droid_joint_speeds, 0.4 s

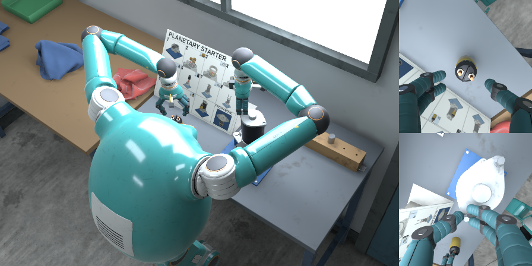R joints 99 47 -60 111 99 -100 -125, 394 -60 236, 0 0 -100, -86 -52 0, 5, tips 0 -12 146, 12 10 146, -12 12 147. L joints 84 78 -73 141 -92 81 -147, 308 210 121, 1 0 -100, -65 76 0, 62, tips 0 40 146, 12 -39 147, -12 -39 147. Torso joints 467. Base. Camera -500 -706 1465, 45 44 -78, 63 -77 -8

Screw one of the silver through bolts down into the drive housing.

[-0.06, -0.06, 0.08, -0.04, -0.04, -0.08, -1.40, 1.00, 0.000, 0.015, -0.005, 0.000, -0.006, -0.002, 0.000, -0.004, -0.002, 0.00, 0.00, 0.00, 0.00, 0.00, 0.00, 0.00, 0.50, 0.000, 0.000, 0.000, 0.000, 0.000, 0.000, 0.000, 0.000, 0.000, 0.000, 0.000, 0.000, 0.000]
